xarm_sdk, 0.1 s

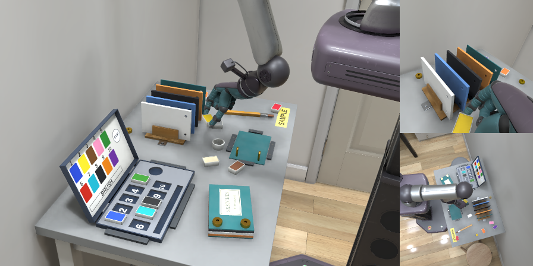R 411 3 111, 34 32 -88, 68 -73 0, 24, tips 15 20 124, 14 73 125, 7 44 69, -10 41 61, -21 40 56. Base. Camera 27 931 705, 34 -77 -54, -90 -43 4
arm.set_servo_cartesian([411.1, 2.5, 111.3, 179.9, -28.1, 43.2])
arm.set_gripper_position(208)
arm.move_thumb(14.8, 19.9, 124.2)
arm.move_index(14.5, 73.1, 125.4)
arm.move_middle(6.7, 43.8, 68.7)
arm.move_ring(-9.6, 41.0, 61.1)
arm.move_little(-21.3, 39.9, 55.6)
base.move(0.0, 0.0, 0.0)

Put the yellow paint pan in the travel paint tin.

arm.set_servo_cartesian([423.3, 74.5, 112.8, 179.9, -28.8, 55.5])
arm.set_gripper_position(78)
arm.move_thumb(15.0, 25.1, 123.4)
arm.move_index(15.8, 68.9, 124.9)
arm.move_middle(6.7, 43.8, 69.3)
arm.move_ring(-9.7, 40.7, 61.6)
arm.move_little(-20.7, 39.4, 56.0)
base.move(-0.2, 0.2, 0.0)
